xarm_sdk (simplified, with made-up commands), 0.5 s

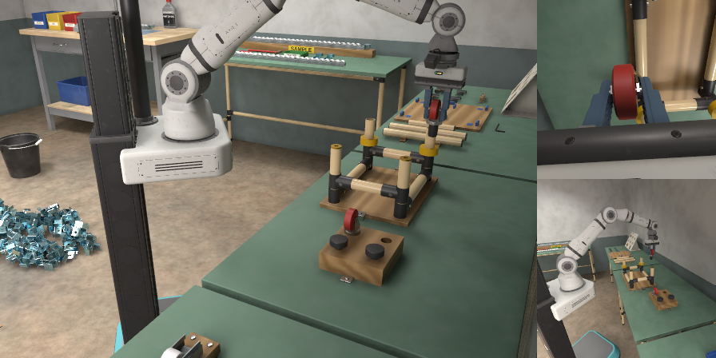R 651 -299 256, -1 1 -100, -76 65 1, 29. Base. Camera 26 -1390 614, 17 90 -40, 98 -19 -2
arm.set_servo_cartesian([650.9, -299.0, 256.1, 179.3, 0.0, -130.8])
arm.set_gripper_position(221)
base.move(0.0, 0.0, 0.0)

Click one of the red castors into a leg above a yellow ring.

arm.set_servo_cartesian([721.2, -191.7, 262.7, 179.2, 0.1, -130.7])
arm.set_gripper_position(147)
base.move(0.2, 0.0, 0.0)
